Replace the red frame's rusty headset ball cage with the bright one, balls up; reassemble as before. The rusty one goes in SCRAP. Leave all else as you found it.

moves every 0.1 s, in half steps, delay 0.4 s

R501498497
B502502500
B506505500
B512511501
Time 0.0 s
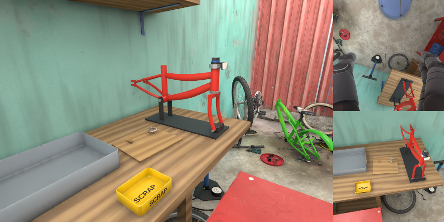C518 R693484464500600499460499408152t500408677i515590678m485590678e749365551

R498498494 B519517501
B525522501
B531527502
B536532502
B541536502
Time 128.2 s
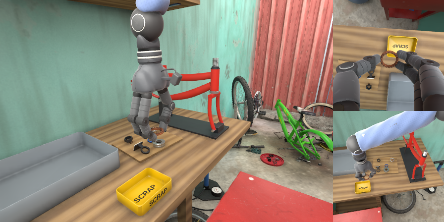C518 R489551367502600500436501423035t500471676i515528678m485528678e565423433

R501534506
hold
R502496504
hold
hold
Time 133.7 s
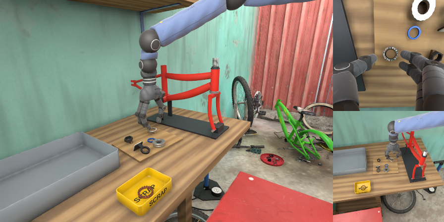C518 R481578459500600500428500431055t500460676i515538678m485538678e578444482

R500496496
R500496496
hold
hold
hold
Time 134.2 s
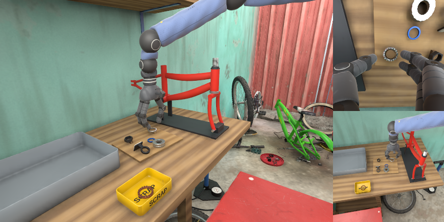C518 R481578458500600500428500431055t500460676i515538678m485538678e578444482

R501514497
R500530496
R499536494
R499530494t500504500i500496500m500496500
R502518495t500512500i500489500m500488500
Ri500488500m500488500
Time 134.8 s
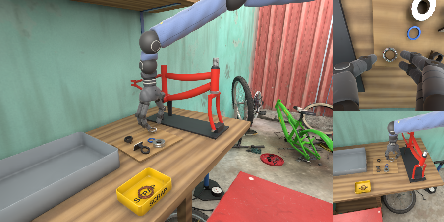C518 R481580458500600500428500431055t500460676i515538678m485538678e578445482

Rt500501500i500499500m500499500
Rt500502499i500499499m500498499
Rt500508498i500496499m500494498
Rt500513497i500491498m500490498
Ri500491498m500490498
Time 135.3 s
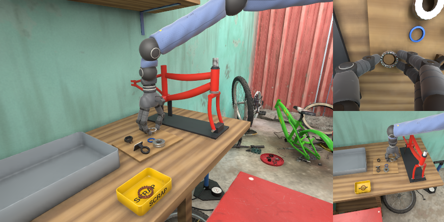C518 R481586457500600500428500431038t500469677i515529678m485530679e577450480

R502494499
R502476499t500509498i500493499m500491498
R502456499t500507498i500495499m500492498
R501448497e498470496
R503456497m500493498e498478490
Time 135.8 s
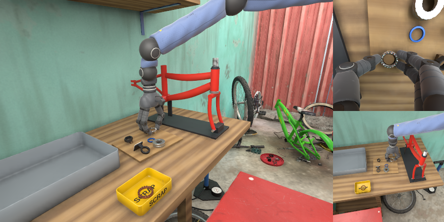C518 R481586457500600500428500431036t500471676i515528677m485530678e577450480

R501470497
hold
hold
hold
hold
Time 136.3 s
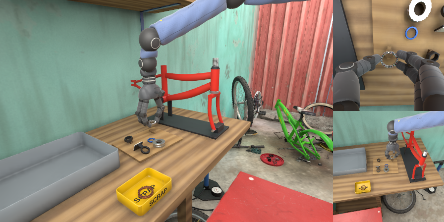C518 R481577457499600500428499431036t500470676i515528678m485529678e578443481

hold
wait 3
R519478483
R537458469
R556432458t500508498i500494499
R569418453e527442532
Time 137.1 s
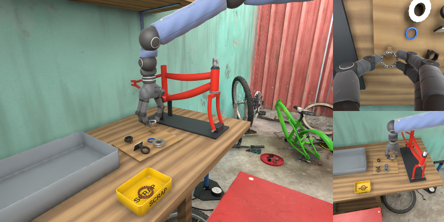C518 R481576458500600500428500431036t500470676i515528678m485529678e578443482

R571400458t500509497i500493498m500491498e531432532
R570392465t500510497i500492498e536432532
R569386472t500511497m500490498e539428531
R568384475
R565384479
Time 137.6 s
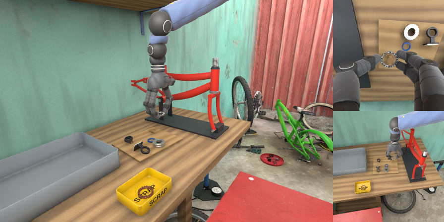C518 R493561449499600500428499431036t500470676i515528678m485529678e584432489

R565384479
R567382478e545430518
R567384480e545430513
R576388489e553436521
R583398506e563448534
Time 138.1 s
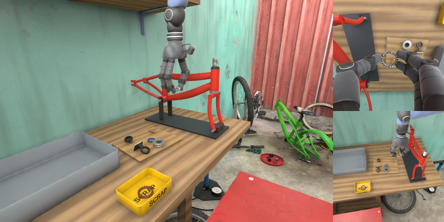C518 R511532442498600500428499431036t500470676i515528678m485529678e596413499

R594424536e578464554
R599452562e588482569
R600470575e595494574
R592482571e589498564
R564504548e560494537
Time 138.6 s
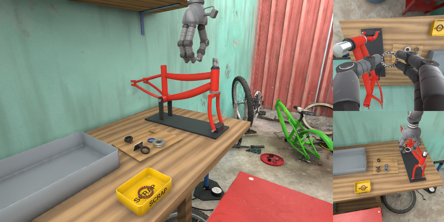C518 R531504441498600500428499430036t500470676i515528678m485529678e612395506

R534522524e529488511
R511520506t500509497i500494498m500492497e506494499
Rt500507498i500495498m500493498e502500499
hold
Ri500495499
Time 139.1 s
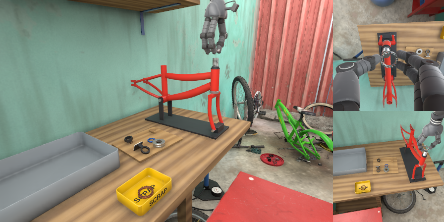C518 R553500457499600499428499430036t500470676i515528678m485529678e635391522

hold
hold
R501500497
R503504497
R504508498
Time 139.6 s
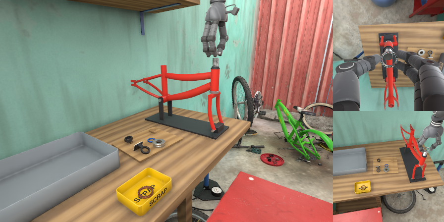C518 R553502458500600500428500431036t500470676i515528677m485529678e636389522

R504508500
R504508500
R503508497
R503508497
R503508497
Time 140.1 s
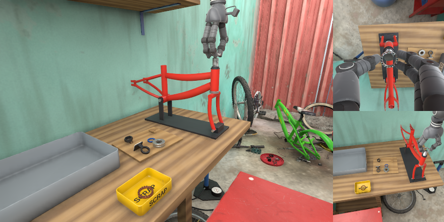C518 R554504458500600500428500431036t500470676i515528678m485529678e636390522

R501508497
R501508497
R501506497
R501506497
R501508497
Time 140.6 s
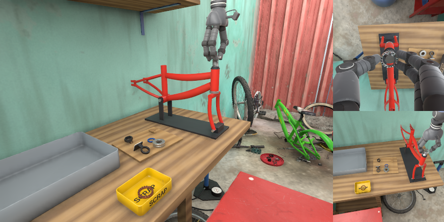C518 R554507458500600500428500431036t500470676i515528678m485529678e636392523

R502508495
R502508495
R501508497
R501508497
R501508497
